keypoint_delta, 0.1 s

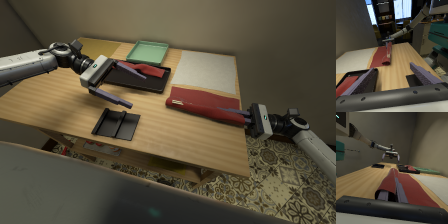R 195 404 284, -97 0 24, 24 2 97, 16. L -117 342 342, 89 41 -22, -24 0 -97, 128. Base. Head 14 54. Camera 423, 0 81 58, 100 0 0

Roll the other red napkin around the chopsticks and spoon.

R499500500503497509501503498 B500500500
